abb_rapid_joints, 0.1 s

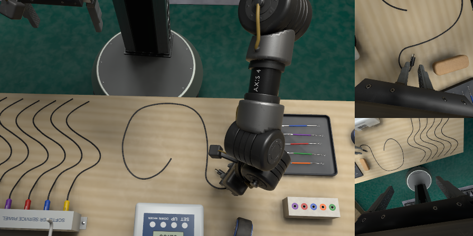R joints 149 -7 -133 100 -28 50 -158, 457 0 1170, 0 0 -100, 0 -100 0, 110. L joints 89 21 -134 41 -57 47 -2, 633 348 841, -15 -23 -96, -86 52 1, 23. Torso joints 744. Camera 844 251 1694, -38 -5 -93, -9 100 -1
T_ROB_R: MoveAbsJ [148.7,-7.0,-132.9,99.9,-28.5,49.6,-157.7], vmax, fine, tool0;
T_ROB_R: g_MoveTo 110.0;
T_ROB_L: MoveAbsJ [89.1,21.2,-134.3,41.4,-57.2,46.7,-1.6], vmax, fine, tool0;
T_ROB_L: g_MoveTo 23.0;
Set_torso [744.5];

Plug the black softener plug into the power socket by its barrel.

T_ROB_L: MoveAbsJ [89.0,20.9,-133.5,41.8,-57.4,46.0,-0.8], vmax, fine, tool0;
T_ROB_L: g_MoveTo 0.0;
